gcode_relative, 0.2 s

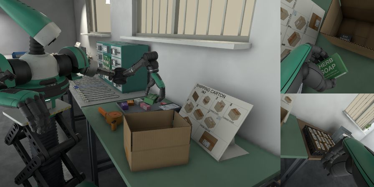R 490 -271 325, 38 18 -91, 82 39 42, 0, tips 13 43 123, 22 50 125, 3 50 126, -13 51 122, -27 53 109. L 503 328 231, -35 -14 -93, -92 -13 37, 48, tips 15 -16 124, 21 -79 125, 4 -79 125, -13 -79 121, -27 -76 109. Base. Camera 957 -528 574, -50 81 -31, 85 53 1

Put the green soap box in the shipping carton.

T2 G91 G1 X20.2 Y-42.8 Z8.8 A-1.6 B0.7 C-13.2 S33.2
